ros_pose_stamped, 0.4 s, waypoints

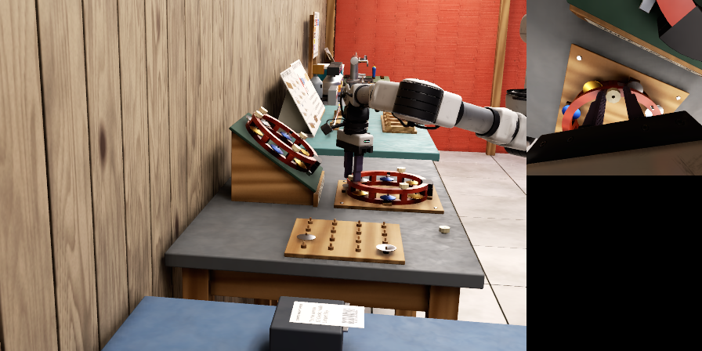R 653 -171 68, 1 -1 -100, 53 -85 1, 32. Base. Camera 753 1609 490, 8 -97 -23, -100 -9 1
pose: {position: {x: 0.6531, y: -0.1715, z: 0.0682}, orientation: {x: 0.962, y: 0.274, z: 0.005, w: 0.006}}
gripper: {position: 0.0319}
base: {forward: 0.0000, left: 0.0000, turn_left: 0.000}

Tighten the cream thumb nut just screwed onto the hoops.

pose: {position: {x: 0.6526, y: -0.1716, z: 0.0682}, orientation: {x: 0.779, y: 0.627, z: 0.000, w: 0.007}}
base: {forward: -0.0001, left: 0.0000, turn_left: 0.000}
